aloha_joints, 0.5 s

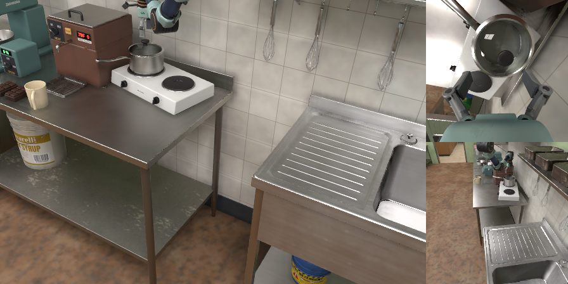R joints -102 40 71 0 -107 -59, -122 553 237, -1 6 -100, 32 95 5, 96. Torso joints 498. Base. Camera -174 -1373 932, 17 81 -56, 98 -18 4
[-1.789, 0.699, 1.231, -0.001, -1.872, -1.025, 1.00, 0.498, 0.000, 0.000, 0.000]

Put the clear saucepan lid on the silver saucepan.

[-1.788, 0.591, 1.487, 0.002, -1.977, -1.024, 1.00, 0.498, 0.000, 0.000, 0.000]
